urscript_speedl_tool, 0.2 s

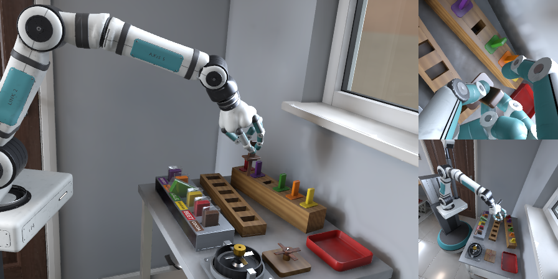R 148 337 1055, 51 82 27, 47 -1 -88, 9, tips 0 -11 147, 37 -12 147, 8 11 148, -8 11 148, 20 7 93. Base. Camera 559, 2 30 95, 100 -8 0

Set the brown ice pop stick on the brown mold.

speedl(in_tool([-0.177, 0.103, -0.109, -0.08, -0.06, 0.10]), a=5)
rq_move(255)
set_thumb([0.000, 0.000, 0.000])
set_index([0.000, 0.000, 0.000])
set_middle([0.000, 0.000, 0.000])
set_ring([0.000, 0.000, 0.000])
set_little([0.000, 0.000, 0.000])
set_base([0.000, 0.000, 0.00])
